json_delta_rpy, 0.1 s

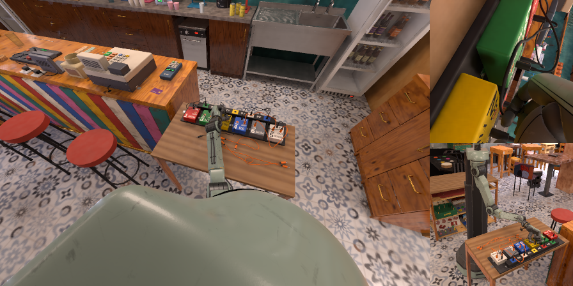R 694 414 64, 88 -24 -40, 25 97 -2, 11, tips 23 36 129, 24 78 130, 8 53 85, -13 48 77. Base. Head 38 57. Camera 87 44 772, 44 33 -84, 61 -79 0

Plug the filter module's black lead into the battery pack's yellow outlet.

{"arm": {"grip": 0.13, "thumb": {"thumb_x": -0.7, "thumb_y": 1.4, "thumb_z": 0.2}, "index": {"index_x": 0.5, "index_y": -2.7, "index_z": -0.1}, "middle": {"middle_x": -0.5, "middle_y": 0.5, "middle_z": 2.7}}}
